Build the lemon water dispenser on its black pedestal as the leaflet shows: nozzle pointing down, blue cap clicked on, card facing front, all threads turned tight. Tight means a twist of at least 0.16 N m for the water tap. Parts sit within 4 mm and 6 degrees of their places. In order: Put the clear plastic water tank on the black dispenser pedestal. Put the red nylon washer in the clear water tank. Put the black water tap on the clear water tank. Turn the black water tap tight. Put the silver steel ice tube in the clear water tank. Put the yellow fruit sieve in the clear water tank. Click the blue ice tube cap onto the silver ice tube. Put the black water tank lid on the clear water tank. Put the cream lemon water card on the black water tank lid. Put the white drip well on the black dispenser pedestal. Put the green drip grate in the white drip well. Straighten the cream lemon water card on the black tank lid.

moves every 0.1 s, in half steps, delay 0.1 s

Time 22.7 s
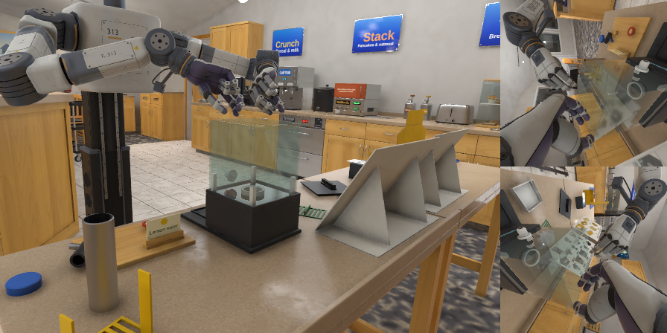C514 R488514457552565445573500569029t515524625i523571627m506564624r490540566l478539559e370501446 L518514485552565445573500569025t515473624i524433625m506433626r490460566l479461559e509484608

Rt500469499i494529499m499478461
Rt500471497i493526496m501488460
Rm501497478
Rm501499492
Rm500501496
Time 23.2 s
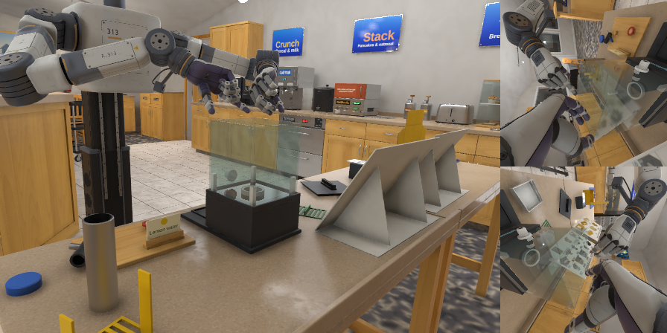C514 R488514457552565445573500569070t515488623i515604624m506543578r490540566l478539559e370501446 L518514485552565445573500569025t515473624i524433625m506433626r490460566l479461559e509484608

hold
hold
Rm500500499
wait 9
R480488498503500503500t501515501i500489501
R458478496506500508500t501516501i500488501
R432478494510500509500t500514500i500487500
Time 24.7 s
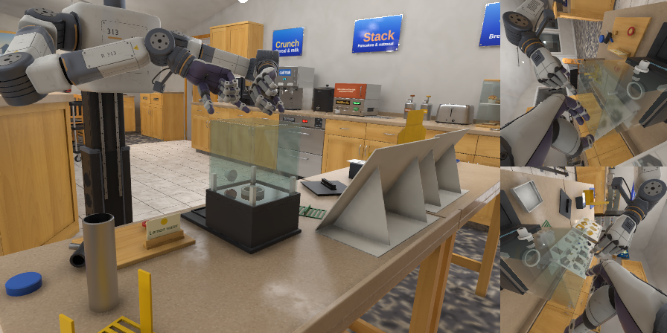C514 R486512457551566446572500569059t515496624i515597626m506544574r490540566l478539559e368499444 L519514485552565445573500569025t515473624i524433625m506433626r490460566l479461559e509484608

R417492497513500513500t500512500i500489500
R412522500514500514500i500495500
R417552504514500514500t500506500i500495500
R425578507512500511500t500503500
R432588509510500509500t500512499i500488499m500500498r500500498l501500499
